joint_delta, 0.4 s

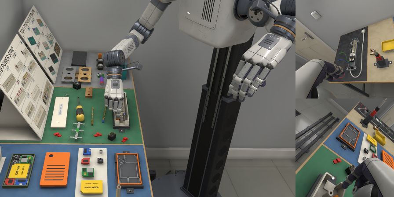R joints -4 34 -28 110 48 -53 -31, 384 -131 59, 1 6 -100, 53 85 5, 14, tips 15 27 124, 15 69 126, 6 44 74, -10 40 66, -21 39 60. L joints -9 75 41 120 78 -89 19, 429 455 466, 0 0 -100, -100 0 0, 96, tips 15 12 123, 21 -106 124, 4 -106 125, -13 -107 122, -28 -104 102. Torso joints 879. Base. Camera 1131 881 846, -58 -65 -49, -78 62 10

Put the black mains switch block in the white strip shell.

R502503503513499489511499t500499500i500499500m500500500r500500499l500500500 B500500500
